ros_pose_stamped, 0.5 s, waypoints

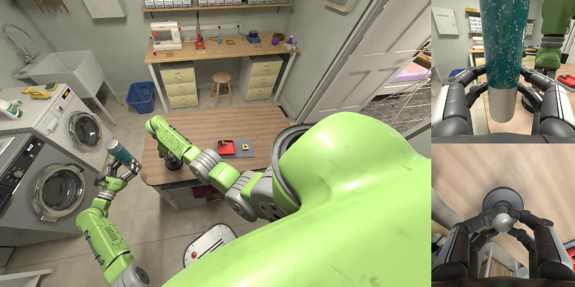R 597 -71 97, 0 0 -100, 42 -91 0, 15, tips 19 -15 144, 18 16 144, -18 14 144, -18 -15 145. L 612 121 201, 70 -71 0, -71 -70 0, 51, tips 19 33 146, 18 -34 146, -18 -34 146, -18 33 146. Base. Head -34 54. Camera 95 -40 820, 48 -33 -81, -56 -83 0
right_pose: {position: {x: 0.5975, y: -0.0709, z: 0.0972}, orientation: {x: -0.977, y: -0.215, z: 0.001, w: 0.002}}
right_gripper: {position: 0.0153}
right_thumb: {thumb_x: 0.0193, thumb_y: -0.0155, thumb_z: 0.1444}
right_index: {index_x: 0.0184, index_y: 0.0159, index_z: 0.1445}
right_middle: {middle_x: -0.0184, middle_y: 0.0139, middle_z: 0.1444}
right_ring: {ring_x: -0.0184, ring_y: -0.0148, ring_z: 0.1445}
left_pose: {position: {x: 0.6120, y: 0.1208, z: 0.2011}, orientation: {x: 0.654, y: -0.272, z: 0.651, w: 0.273}}
left_gripper: {position: 0.0505}
left_thumb: {thumb_x: 0.0190, thumb_y: 0.0328, thumb_z: 0.1459}
left_index: {index_x: 0.0184, index_y: -0.0337, index_z: 0.1460}
left_middle: {middle_x: -0.0184, middle_y: -0.0340, middle_z: 0.1460}
left_ring: {ring_x: -0.0184, ring_y: 0.0327, ring_z: 0.1463}
base: {forward: 0.0000, left: 0.0000, turn_left: 0.000}
head: {pan: -0.597, tilt: 0.946}

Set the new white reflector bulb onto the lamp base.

right_pose: {position: {x: 0.5972, y: -0.0705, z: 0.0963}, orientation: {x: -0.977, y: 0.214, z: -0.003, w: 0.000}}
right_gripper: {position: 0.0006}
right_thumb: {thumb_x: 0.0176, thumb_y: 0.0066, thumb_z: 0.1333}
right_index: {index_x: 0.0199, index_y: -0.0191, index_z: 0.1236}
right_middle: {middle_x: -0.0164, middle_y: -0.0181, middle_z: 0.1254}
right_ring: {ring_x: -0.0164, ring_y: 0.0192, ring_z: 0.1246}
left_pose: {position: {x: 0.6120, y: 0.1209, z: 0.2021}, orientation: {x: 0.653, y: -0.271, z: 0.652, w: 0.273}}
left_gripper: {position: 0.0359}
left_thumb: {thumb_x: 0.0191, thumb_y: 0.0065, thumb_z: 0.1377}
left_index: {index_x: 0.0174, index_y: 0.0070, index_z: 0.1291}
left_middle: {middle_x: -0.0194, middle_y: 0.0060, middle_z: 0.1300}
left_ring: {ring_x: -0.0194, ring_y: -0.0082, ring_z: 0.1303}
